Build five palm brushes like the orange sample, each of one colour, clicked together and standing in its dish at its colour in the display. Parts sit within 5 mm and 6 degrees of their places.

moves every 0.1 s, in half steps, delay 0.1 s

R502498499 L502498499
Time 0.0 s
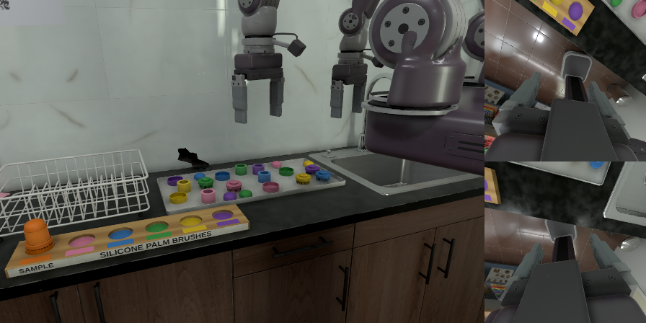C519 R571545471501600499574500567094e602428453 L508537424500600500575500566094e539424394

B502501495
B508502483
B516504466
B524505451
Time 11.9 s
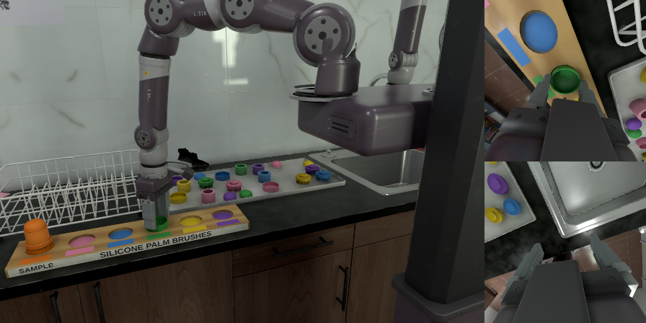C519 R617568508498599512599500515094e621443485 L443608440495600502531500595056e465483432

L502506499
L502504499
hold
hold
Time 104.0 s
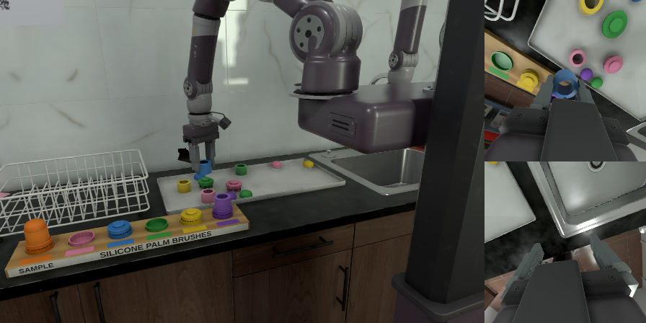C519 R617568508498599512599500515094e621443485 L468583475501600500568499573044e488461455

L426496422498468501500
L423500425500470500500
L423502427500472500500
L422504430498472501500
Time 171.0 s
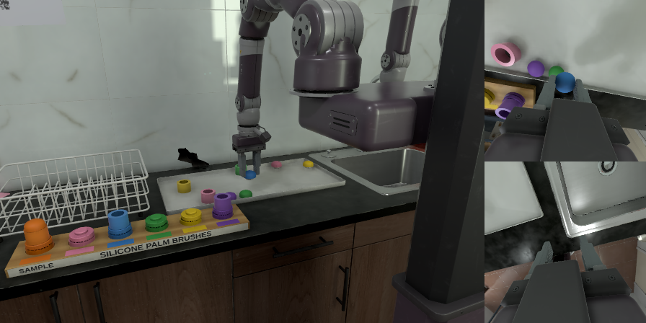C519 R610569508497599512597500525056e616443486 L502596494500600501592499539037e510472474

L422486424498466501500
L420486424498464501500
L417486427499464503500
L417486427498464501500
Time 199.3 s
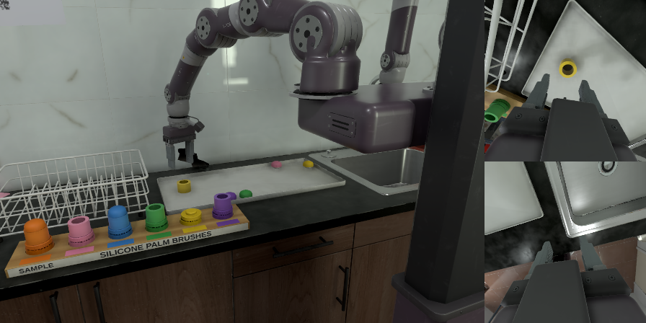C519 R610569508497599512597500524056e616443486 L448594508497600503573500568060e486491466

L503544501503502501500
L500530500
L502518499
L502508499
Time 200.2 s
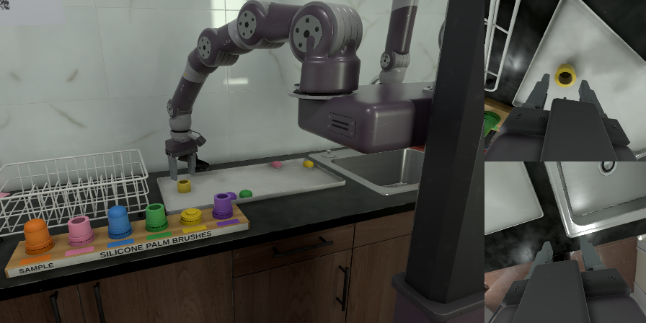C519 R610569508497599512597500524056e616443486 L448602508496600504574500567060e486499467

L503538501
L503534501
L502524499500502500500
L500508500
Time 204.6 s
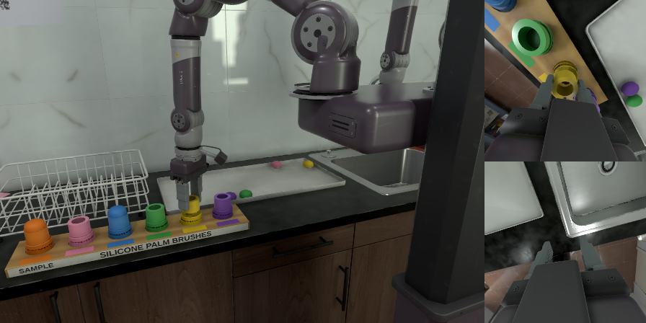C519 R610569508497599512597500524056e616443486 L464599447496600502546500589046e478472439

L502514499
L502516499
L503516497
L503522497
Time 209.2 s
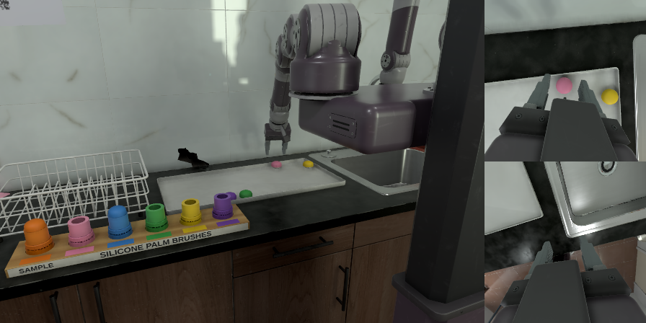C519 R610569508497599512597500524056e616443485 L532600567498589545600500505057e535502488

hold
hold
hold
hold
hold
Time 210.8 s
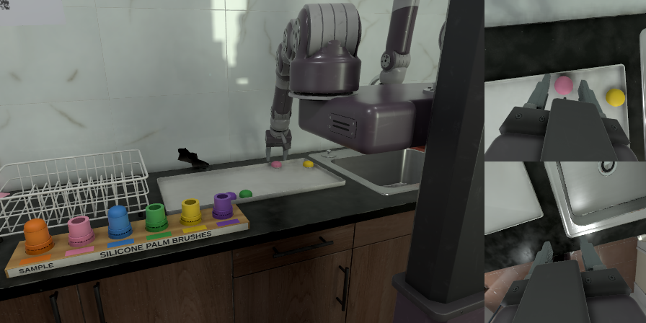C519 R610569508497599512597500524056e616443485 L533607565498589545600500504057e535508487

L499508498
hold
hold
L501496497500500500470
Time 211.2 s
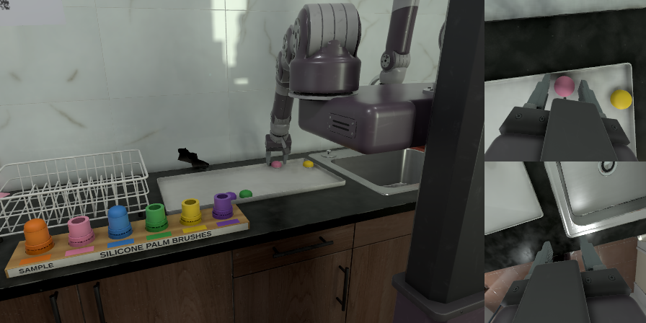C519 R610569508497599512597500524056e616443485 L533610565498589545600500504057e535512487

hold
hold
hold
L499494498
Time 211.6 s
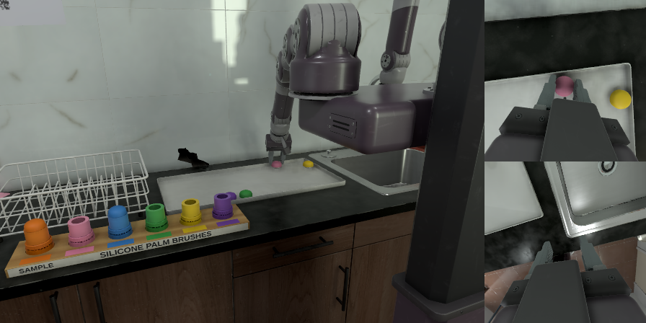C519 R610569508497599512597500524056e616443485 L533610565498589545600500504036e536511487

L499476498
L496454495
L481434477500496500500
L465422460500492500500
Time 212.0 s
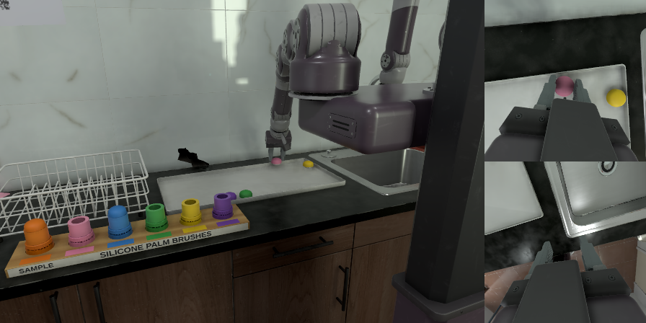C519 R610569508497599512597500524056e616443485 L533605565498589546600500504036e535505488

L445432441497490499500
L430450429497486499500
L424462423498482501500
L423468421498482501500
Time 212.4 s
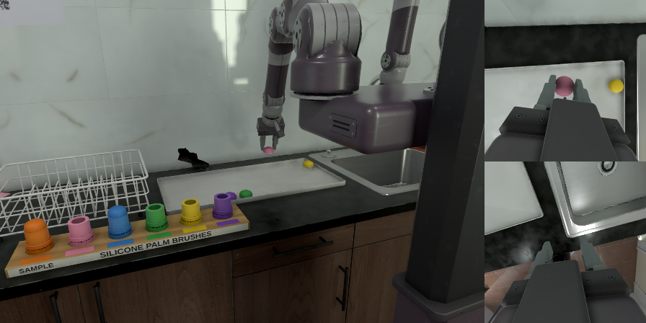C519 R610569508497599511597500524056e616443485 L522591554495589546599500512036e529483486

L423470419498482501500
L422472417498480501500
L421474415500480500500
L421476415500478500500
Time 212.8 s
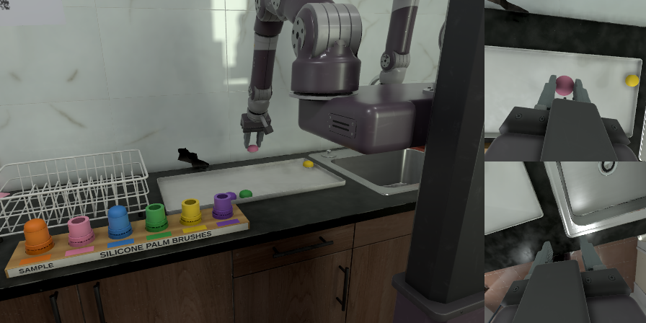C519 R610569508497599511597500524056e616443485 L504583535488589544596500527035e517468478

L424478417498476501500
L425478414498476501500
L425480414498476501500
L425482414498474501500
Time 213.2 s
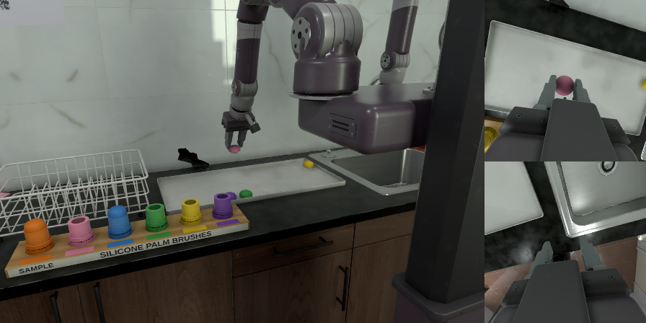C519 R610569508497599512597500524056e616443485 L487578517481589542590499543035e508460469

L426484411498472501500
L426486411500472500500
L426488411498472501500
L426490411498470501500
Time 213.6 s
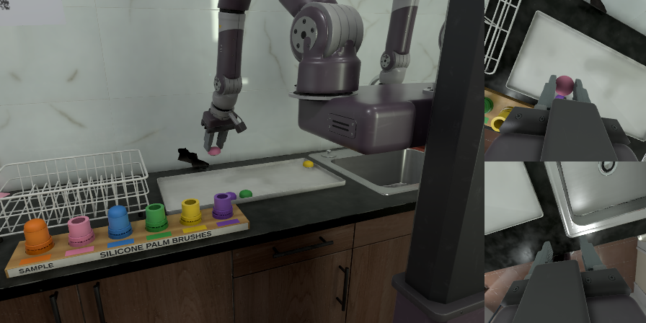C519 R610569508497599512597500524056e616443485 L473575501474589538582499558035e500457462

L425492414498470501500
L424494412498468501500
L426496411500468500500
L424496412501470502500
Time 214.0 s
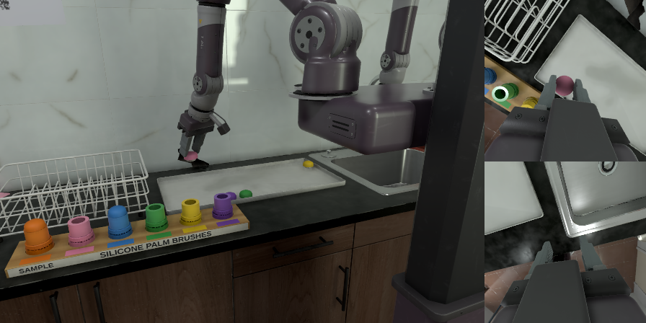C519 R610569507497599512597500524056e616443485 L455573480466589530565499576035e488454448

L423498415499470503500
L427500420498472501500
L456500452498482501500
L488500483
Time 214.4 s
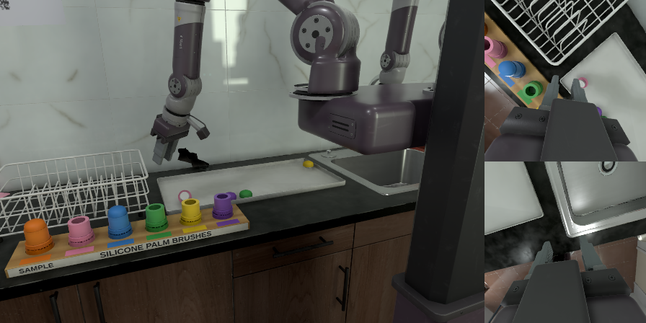C519 R610569507497599512597500524056e616443485 L441573465461589523550499587027e482455440

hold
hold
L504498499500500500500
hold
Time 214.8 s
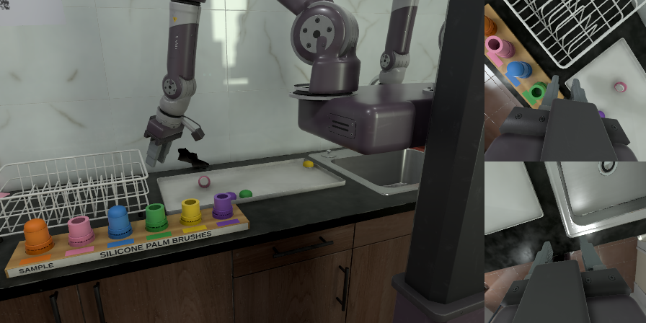C519 R610569508497599512597500524056e616443485 L439573463460589521547500588027e481455439

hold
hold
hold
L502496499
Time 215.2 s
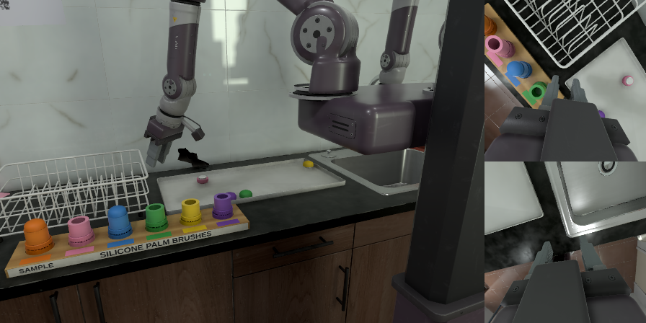C519 R610569507497599512597500524056e616443485 L439573463460589521547500588027e481455439

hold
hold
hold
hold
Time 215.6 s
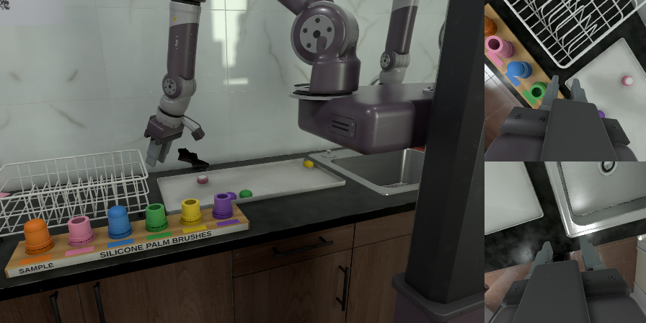C519 R610569508497599512597500524056e616443485 L439573463460589521547500588027e481455439

hold
L508506516499504498500
L517514536497510497500
L526524561495518493500
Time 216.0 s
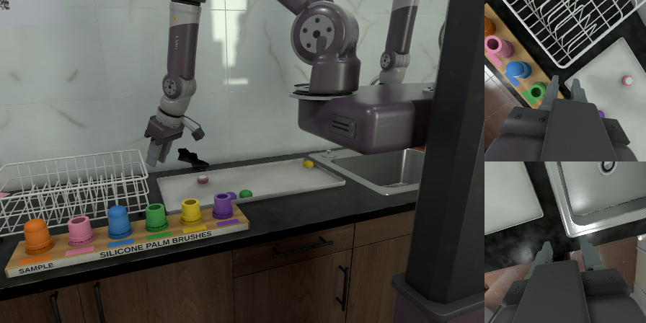C519 R610569507497599512597500524056e616443485 L439574464461590522548500588027e481456440

L535532581494522489508
L538536589492524490500
L536536591492524490509
L538536590492522490500
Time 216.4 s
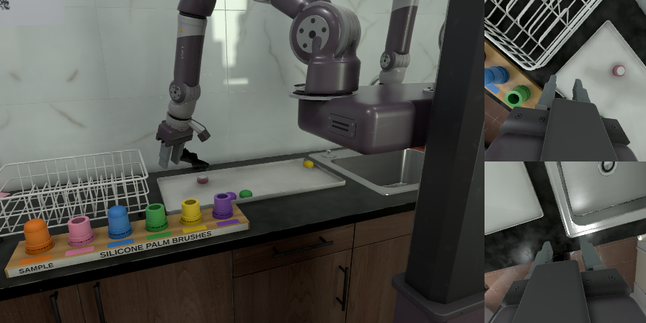C519 R610569508497599512597500524056e616443485 L445581481470593522561501579035e484462451

L538534590492522490509
L539534592490520491500
L539534592490520491500
L538534589491520493500
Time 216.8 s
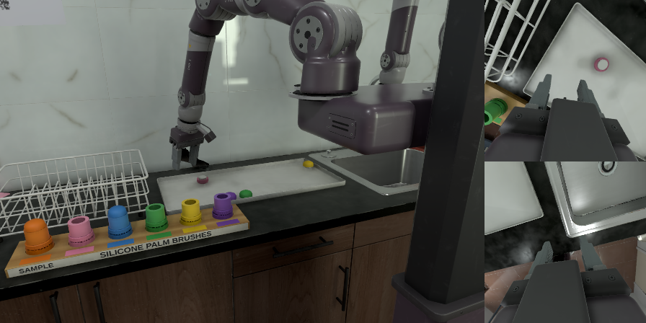C519 R610569507497599512597500524056e616443485 L453590501481596519573500568053e488473463

L537536587493518492500
L532536578493516492500
L527534565494512494503
L516530539497508497500
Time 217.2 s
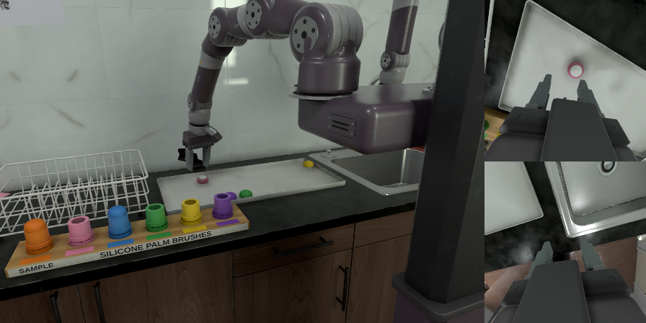C519 R610569508497599512597500524056e616443485 L461598520490599514582500558053e493489473

L507522513
L503512501
L501506497
L499502498
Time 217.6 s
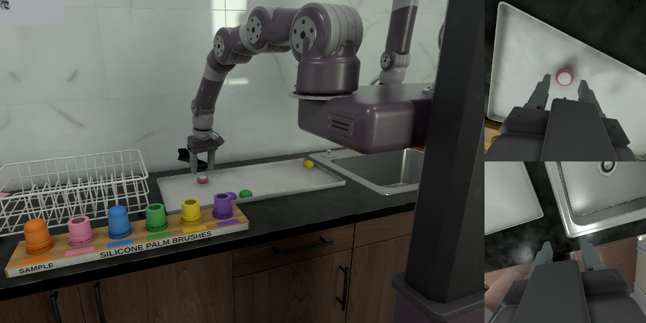C519 R610569508497599512597500524056e616443485 L463604525492599512584500555056e495498475

hold
hold
hold
hold
hold
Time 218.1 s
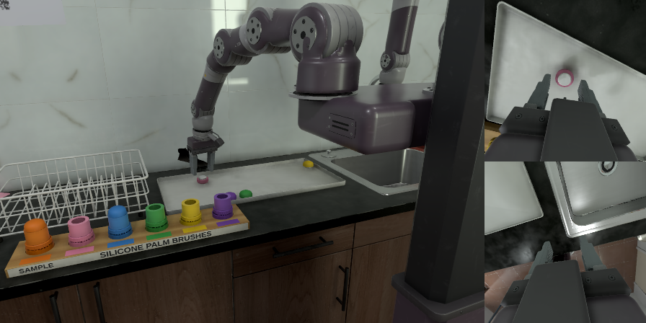C519 R610569508497599512597500524056e616443485 L462604525492599513584500555056e495499475

L504498499
hold
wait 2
L500510500
L501524502
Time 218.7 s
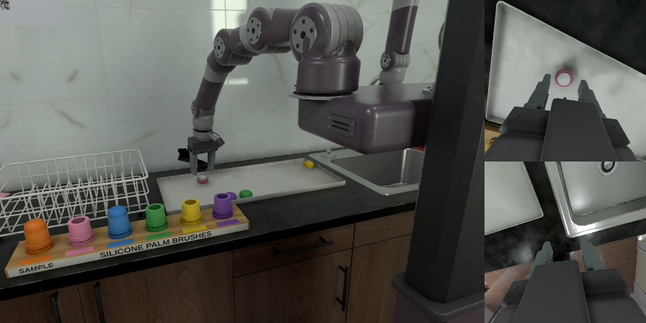C519 R610569508497599512597500524056e616443485 L463604525492599513584500555056e495499475

L501532502
L500532500
L501522497
L501508497
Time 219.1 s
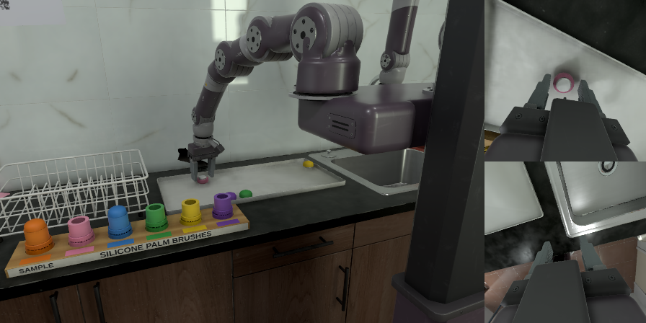C519 R610569508497599512597500524056e616443485 L463611526492599512584500555056e495507475

L502500499
hold
hold
L501498497500500500471
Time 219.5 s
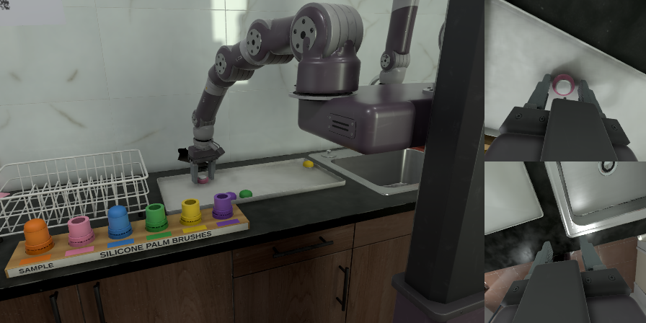C519 R610569508497599512597500524056e616443485 L463612526492599513584500555056e495509474

hold
hold
hold
L501494497
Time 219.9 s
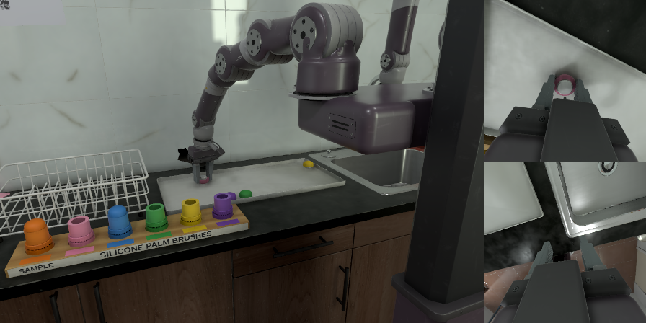C519 R610569508497599512597500524056e616443485 L463612525492599512584500555040e495509474

L501474497
L501450497
L503422497
L506402494
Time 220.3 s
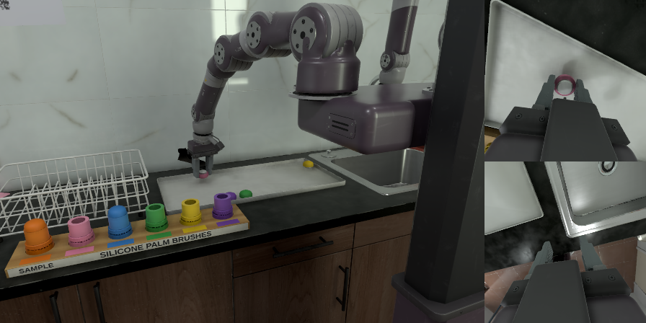C519 R610569508497599512597500524056e616443485 L463605525492599513584500555040e495502475

L524400479497502497500
R503498501 L544408461494504496500
R506490517497504499500 L558422448492504496500
R511480538496508499500 L568434440492504494500
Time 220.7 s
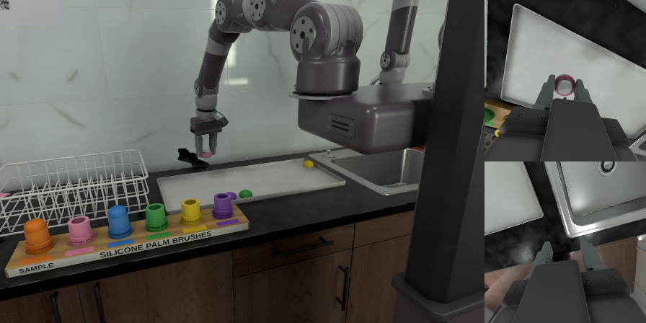C519 R610568508497599511597500524056e616443485 L469585520493599512585500553040e497478474

R519470565493510498500 L571438437492506494500
R524464585491512499500 L573438436490508495500
R526460593489514498500 L573438436490508495500
R524460591491512499500 L570440435489508493500
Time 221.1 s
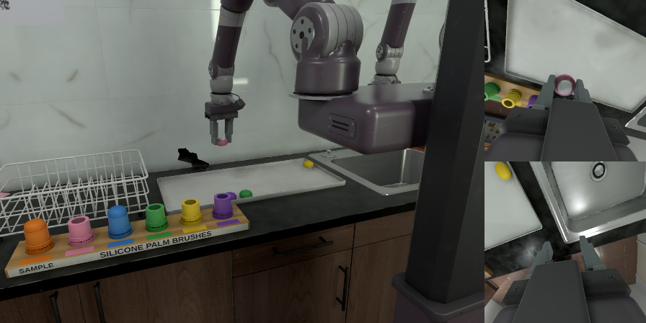C519 R614561527499600504599500514056e620442491 L486569505496600506588501548040e507454466

R516470581504508501500 L568440436489508493500
R504482573517504500500 L561444445494508496500
R497490569528500501500 L529464486508506504500
R493494570537500502500 L494486530520504510500
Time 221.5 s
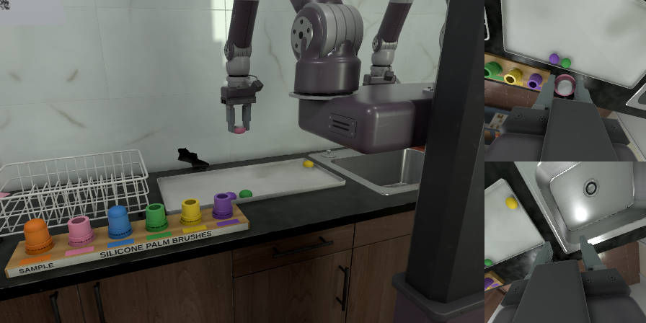C519 R616557543499599510599500511056e622443494 L497559495498600503590500544040e513443460

R491496571539500503500 L473496556528502513500
R490496569537500504500 L468496564533500514500
R492496567539500503500 L468496564535500515500
R494494561539498503500 L471494561536500517500
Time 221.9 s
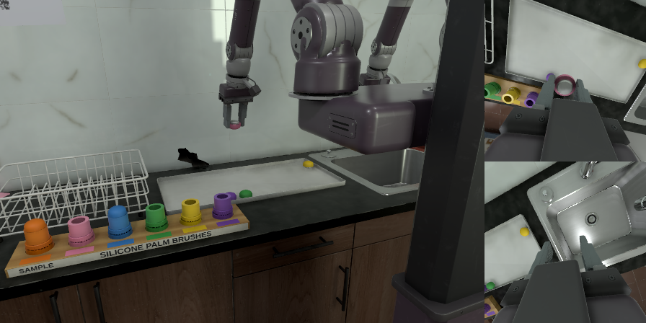C519 R614556561496592540599500510056e622447496 L491558510487595527590500543040e514444460

R493492558540498505500 L472492559536500517500
R493492558540500505500 L473492556534500518500
R492492556537500504500 L472494554533500516500
R491492552537500504500 L472492554533500516500
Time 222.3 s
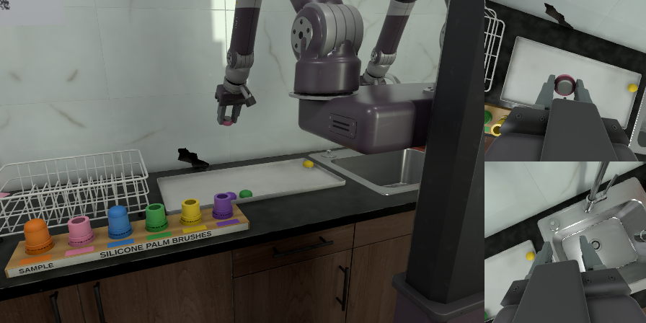C519 R613555573493579561599500511056e622451498 L486557521477585547590500543040e513446462

R487494543536498506500 L474490552536500517500
R478490533531494510500 L478492546536500517500
R459492517522490520500 L491492541531506515500
R439494502514484527500 L508492540527514512500
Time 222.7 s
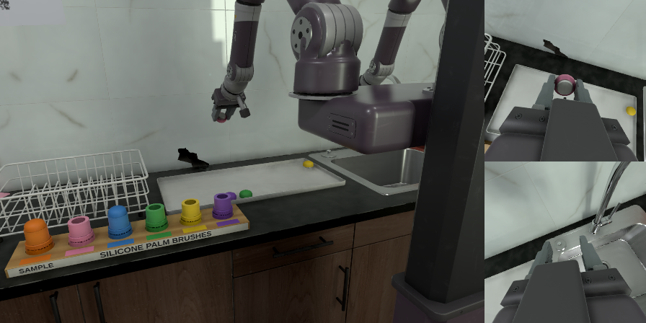C519 R607554582484561578599506515056e621458501 L480556534469566569591500541040e511455466

R431496490507480532500 L524492538522522509500
R433496483503478533500 L537494534519530506500
R435496478501478532500 L547494530518534504500
R434496476498478530500 L554494526516534503500
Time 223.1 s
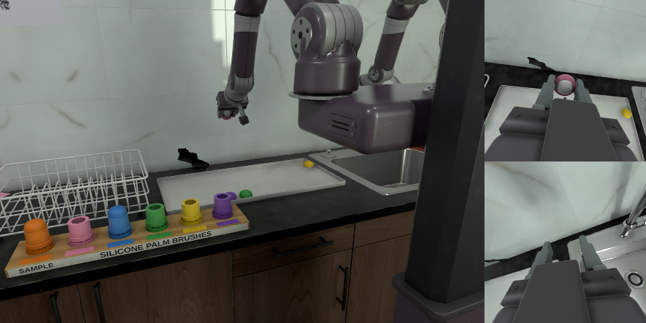C519 R595553581463553576593525527056e621461503 L486555541479554581597500525040e511459468

R436496469494476532500 L557494522516534503500
R441496464494476532500 L557496518517534500500
R444496460492476531500 L558494514519534500500
R445496458489476529500 L560494508519534500500
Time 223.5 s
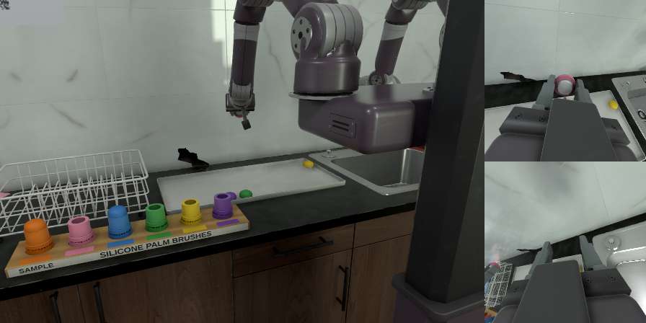C519 R580552574438544565577549541056e621464506 L500554547502541591600500497040e509465470

R447496453487476528500 L563494503516534498500
R450496450486476526500 L563496499516534497500
R455494446483476525500 L564494494518534496500
R460496442481476524500 L564494490517534494500
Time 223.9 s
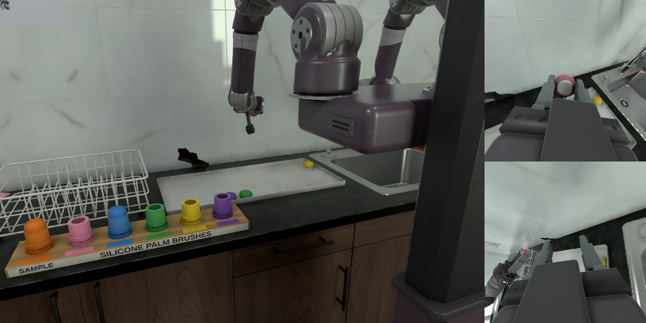C519 R571552566423538551561564546056e621467507 L512553547523531592597500476040e509469471

R464496441481474524500 L564494484517534494500
R466496440480474522500 L562494478516534492500
R472494438479474520500 L561496474514534493500
R477496436477474519500 L559496469514534493500
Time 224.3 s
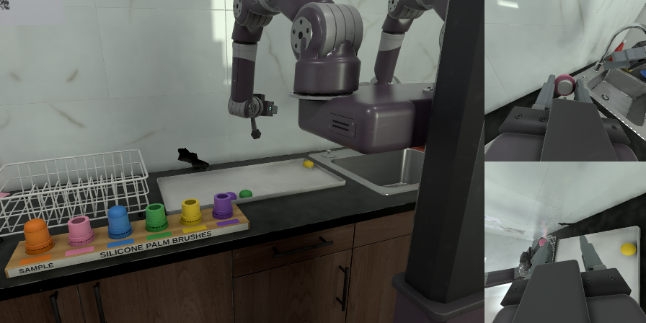C519 R564551554410530531542579544056e620470509 L526552544547518587588500453040e508475473

R479496435476474517500 L557494463516534490500
R481496435476474517500 L556494459513534489500
R487494434476474515500 L550494455512534487500
R494494434472474512500 L548496451512534487500
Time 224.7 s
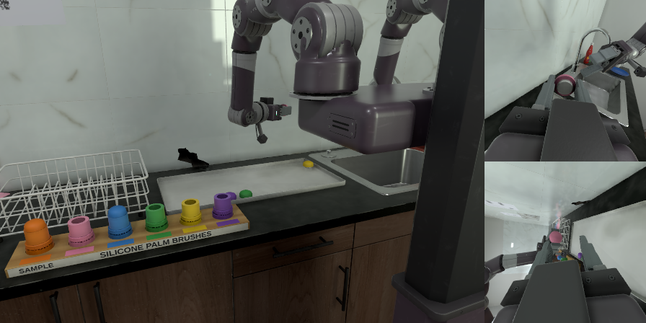C519 R560551541403522509524590535056e620473511 L538551536568506574574500432040e507481474

R496496436474474509500 L545496448512534487500
R498496435474474509500 L540494446511532488500
R503494435474474509500 L535494443510532486500
R507494440475474507500 L529496443508532487500
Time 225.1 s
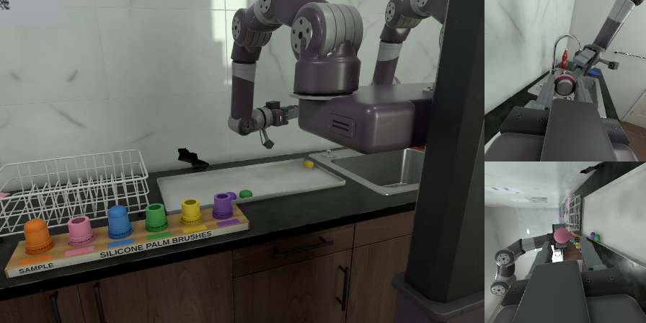C519 R560550527402515485512598518056e620477512 L548550524585491552553500415040e507489475

R505496460484482503500 L516498462506520492500
L505498485
hold
L501498497500502500500
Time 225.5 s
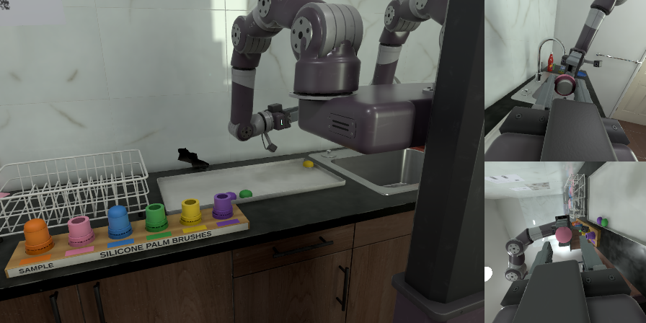C519 R560550522404512476509599512056e620478513 L550550519589487545545500411040e506491475

hold
hold
R505496477490492501500 L507498478502510495500
R508496461482484502500 L514498461503518490500
